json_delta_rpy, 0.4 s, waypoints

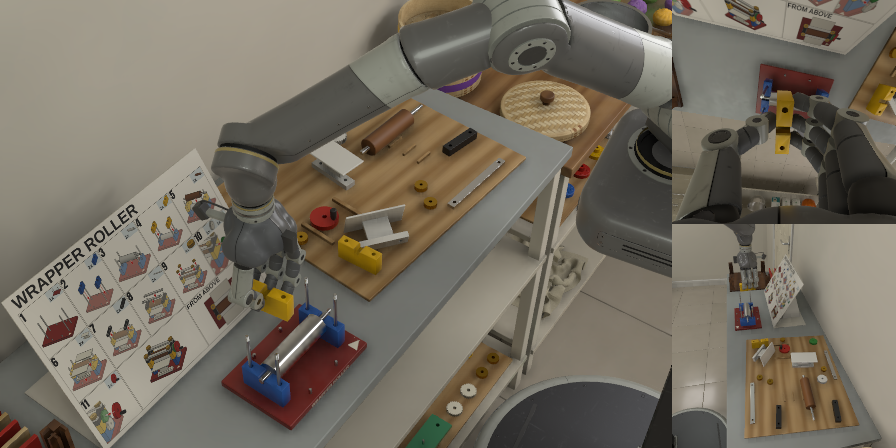R 552 430 213, 0 -1 -100, 0 -100 1, 14, tips 0 -20 175, 30 17 178, 0 17 178, -30 17 178. Base. Camera -48 1265 1397, 34 -61 -71, -88 -47 -2

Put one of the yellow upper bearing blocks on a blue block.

{"arm": {"position": {"x": -23.1, "y": 44.7, "z": -15.6}, "rotation": {"roll": 0.2, "pitch": 0.1, "yaw": -8.4}, "grip": 0.00, "thumb": {"thumb_x": 0.0, "thumb_y": 22.1, "thumb_z": -10.1}, "index": {"index_x": 0.0, "index_y": -12.7, "index_z": -4.8}, "middle": {"middle_x": 0.0, "middle_y": -11.9, "middle_z": -4.7}, "ring": {"ring_x": 0.0, "ring_y": -12.5, "ring_z": -4.9}}}
